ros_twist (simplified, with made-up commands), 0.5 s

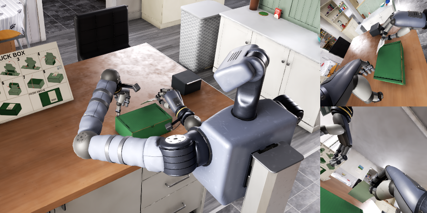R 604 -62 1117, 90 5 -44, 44 3 90, 0, tips 15 40 124, 21 51 125, 4 51 125, -12 47 120, -28 49 109. L 611 119 1114, -2 5 -100, -64 77 5, 66, tips 15 -6 124, 21 -87 126, 4 -87 125, -12 -87 121, -28 -90 109. Base. Camera -650 804 2129, 67 -47 -57, -54 -84 6

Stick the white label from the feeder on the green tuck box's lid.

right_twist: {linear: {x: -0.021, y: 0.061, z: 0.003}, angular: {x: 0.00, y: 0.00, z: -0.02}}
right_gripper: {position: 0.000}
right_thumb: {thumb_x: 0.000, thumb_y: 0.000, thumb_z: 0.000}
right_index: {index_x: 0.000, index_y: 0.000, index_z: 0.000}
right_middle: {middle_x: 0.000, middle_y: 0.000, middle_z: 0.000}
right_ring: {ring_x: 0.000, ring_y: 0.000, ring_z: 0.000}
right_little: {little_x: 0.000, little_y: 0.000, little_z: 0.000}
left_twist: {linear: {x: 0.011, y: -0.011, z: -0.004}, angular: {x: 0.10, y: 0.12, z: 0.03}}
left_gripper: {position: 0.066}
left_thumb: {thumb_x: 0.000, thumb_y: 0.000, thumb_z: 0.000}
left_index: {index_x: 0.000, index_y: 0.000, index_z: 0.000}
left_middle: {middle_x: 0.000, middle_y: 0.000, middle_z: 0.000}
left_ring: {ring_x: 0.000, ring_y: 0.000, ring_z: 0.000}
left_little: {little_x: 0.000, little_y: 0.000, little_z: 0.000}
cmd_vel: {linear: {x: 0.000, y: 0.000}, angular: {z: 0.000}}
